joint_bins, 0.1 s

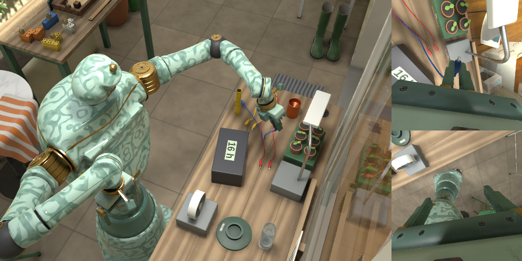R joints 135 52 -97 129 -94 116 -142, 300 -198 404, 0 -1 -100, 0 -100 1, 110. L joints 100 69 -90 100 104 -95 133, 526 423 292, 39 12 -91, 88 -33 34, 11. Torso joints 416. Base. Camera 821 -502 1511, -36 48 -80, 82 57 -2

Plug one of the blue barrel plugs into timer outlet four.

128 128 128 128 128 128 128 255 133 122 132 129 130 123 120 0 128 128 128 128
